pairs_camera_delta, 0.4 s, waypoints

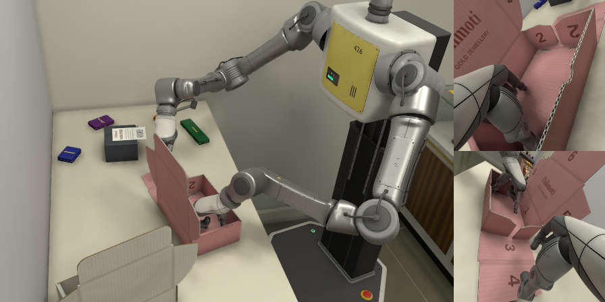R -191 32 1583, -7 88 47, -2 47 -88, 28, tips 15 20 122, 17 82 123, 7 47 80, -11 44 71. L -62 229 1430, -7 82 57, 99 14 -8, 75, tips 9 12 133, 16 -112 134, 7 -47 80, -11 -43 71. Base. Camera 1037, 7 -81 -58

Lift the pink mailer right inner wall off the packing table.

R: position x=-32 y=+36 z=+55 rotation rx=+0.2 ry=+1.9 rz=+1.7 thumb thumb_x=+0 thumb_y=+0 thumb_z=+0 index index_x=+0 index_y=+0 index_z=+0 middle middle_x=+0 middle_y=+0 middle_z=+0 ring ring_x=-1 ring_y=+0 ring_z=+0 | L: position x=+0 y=+11 z=+8 rotation rx=+0.3 ry=+0.3 rz=-0.2 grip=-16 thumb thumb_x=+2 thumb_y=-14 thumb_z=+4 index index_x=+2 index_y=-2 index_z=-1 middle middle_x=+0 middle_y=+0 middle_z=+0 ring ring_x=+0 ring_y=+0 ring_z=+0 | base forward=+0 left=+0 turn_left=+0.0
